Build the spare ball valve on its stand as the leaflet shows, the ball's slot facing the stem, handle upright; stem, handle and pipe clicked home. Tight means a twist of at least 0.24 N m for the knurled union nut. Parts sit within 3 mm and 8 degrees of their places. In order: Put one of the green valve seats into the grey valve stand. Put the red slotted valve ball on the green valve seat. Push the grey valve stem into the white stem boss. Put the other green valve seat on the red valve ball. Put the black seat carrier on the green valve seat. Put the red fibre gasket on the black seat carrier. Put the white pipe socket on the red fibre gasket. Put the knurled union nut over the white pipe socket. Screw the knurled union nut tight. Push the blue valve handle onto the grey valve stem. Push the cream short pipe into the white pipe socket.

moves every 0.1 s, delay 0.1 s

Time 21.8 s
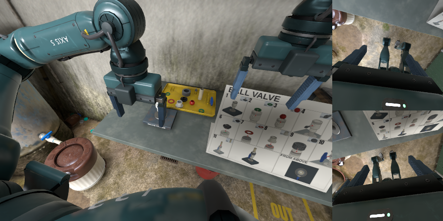C543 R557549309499600500595500469110e614514263 L484564309501600501596499470110e412529318 E518543

hold
E497490
E489465
E479436
E472416
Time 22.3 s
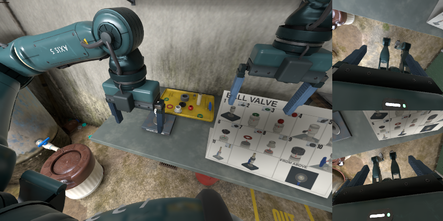C536 R554552310499600500596501473110e613516266 L482567307501600501596500474110e409531314 E516537

E473419
E480442
hold
hold
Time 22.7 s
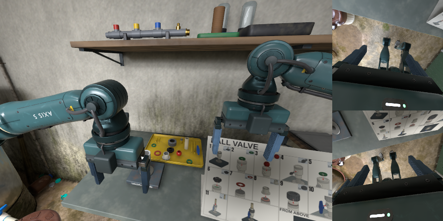C520 R546558313499600500598501482110e608523275 L474573304501600501599499483110e401538303 E510521

hold
hold
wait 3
B501499504
B502498512
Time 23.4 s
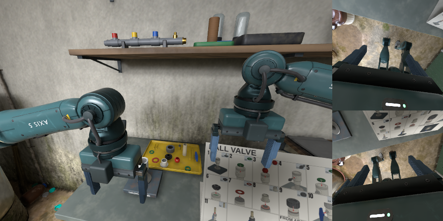C519 R545559314499600500598501483110e608523276 L474574304501600501599500484110e400538303 E510520

B503497522
B505496532
B506494542
B508493550
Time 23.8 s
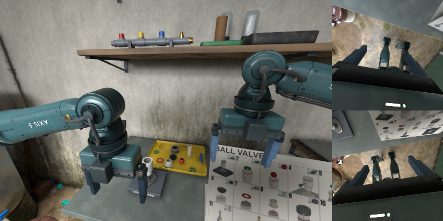C519 R545559314499600500598501483110e608523278 L474574304501600501599500484110e400538301 E510520

B509492557
B510491564
B511490571
B512490575
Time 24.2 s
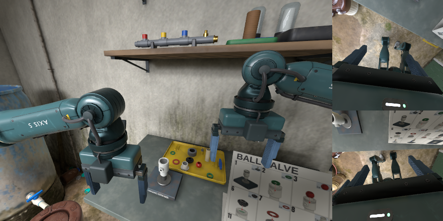C519 R545559313499600500598500483110e607523279 L474574304501600501599499484110e399538300 E510520

B513489580
B513489582
B513489585
B513489586
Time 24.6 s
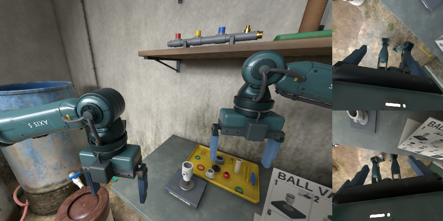C519 R545559314499600500598501483110e607523280 L474574304501600501599499484110e399538300 E510520

B514489585
B514489583
B513489579
B511490575
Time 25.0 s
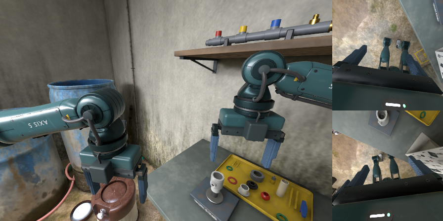C519 R545559313499600499598500483110e607523279 L474574304501600501599499484110e399538300 E510520

B510490570
B510491564
B509492558
B508493550
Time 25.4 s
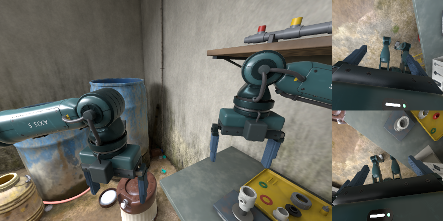C519 R545559314499600500598500483110e607523279 L474574304501600501599499484110e399538301 E510520

B506494541
B505496532
B504497522
B502498513
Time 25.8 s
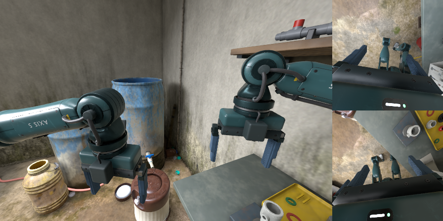C519 R545559314499600500598500483110e608523277 L474574304501600501599499484110e400538302 E510520

hold
hold
hold
hold
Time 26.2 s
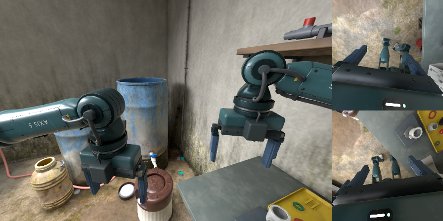C519 R545559314499600500598500483110e608523276 L474574304501600501599499484110e401538303 E510520

E499501
E486507
E459520
E424536
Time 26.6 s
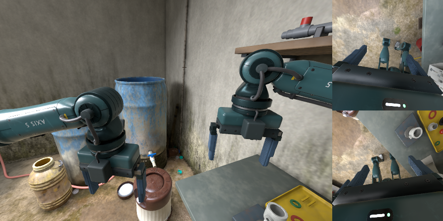C521 R541558316499600500599501488110e606523281 L470573302501600501599500489110e397537298 E507521

E391552
E368562
E360566
E367563
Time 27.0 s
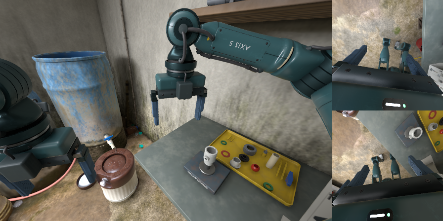C534 R494553324500600499593501536110e567517325 L438568279500600501593499537110e376532240 E479535

E389553
E423537
hold
hold
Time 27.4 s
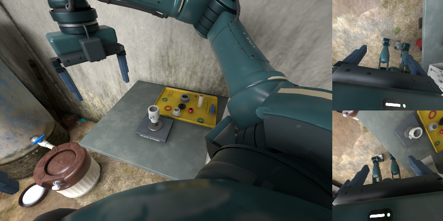C545 R458548315500600499572501569110e525513344 L423563252500600501572500570110e380528193 E456545

hold
hold
hold
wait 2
R500498500 L500498500
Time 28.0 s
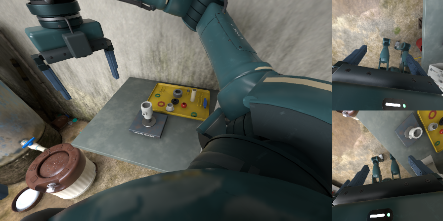C546 R456548315500600499571501570110e523513344 L423563250500600501570500571110e381528190 E455546

R500491500e500491500 L500491500e500491500
R500483500e500482500 L500483500e500482500
R500479500e500478500 L500479500e500478500
R500483500e500482500 L500483500e500482500
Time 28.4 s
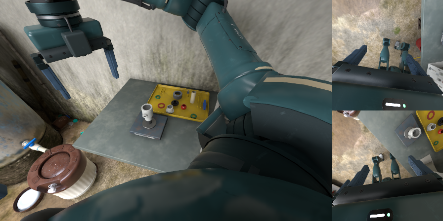C546 R456548315500600499571501570110e523513344 L423563251500600501570500571110e381528190 E455546

R500490500e500489500 L500490500
hold
hold
R504510512500502500460
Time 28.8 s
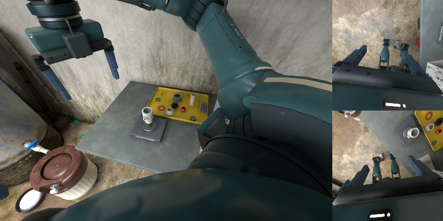C546 R456548315500600499571500570110e523513344 L423563250500600501570499571110e381528190 E455546

R509521525500504500460
R514532538500507500460
R516537545500510500460
R518540550500513500460
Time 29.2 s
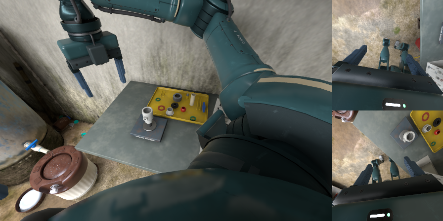C546 R461560329500600499577501563079e532521348 L423563250500600501570499571110e381528190 E455546

R518541551500514500465
R519542552500515500500
R518542552501516500500e522518502
R518542552501518500500e520514500
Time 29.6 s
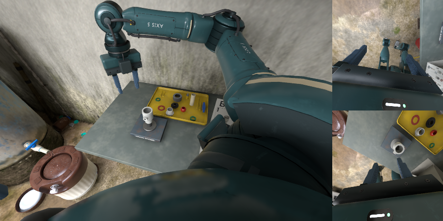C546 R468578350500600499589500545044e543530350 L423563250500600501570499571110e381528190 E455546

R518541551501518500500
R518542551500518500500
R518541550500517500500
R518543551501517500500
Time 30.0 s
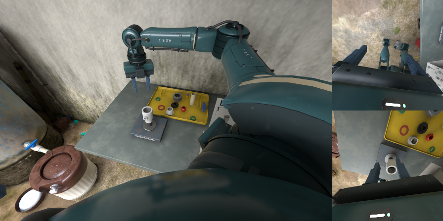C546 R476594372500600499598500521044e548536350 L423562250500600501570500571110e381527190 E455546

R517544550501517500500
R516544549501516500500
R516546548500514500500
R515545545500512500500
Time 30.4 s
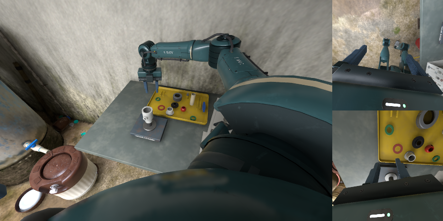C546 R483613392500600499600500498044e544544351 L423562250500600501570499571110e381527190 E455546

R512544539501510500500
R507538527501507501500
R503530515501504501500
R500516507
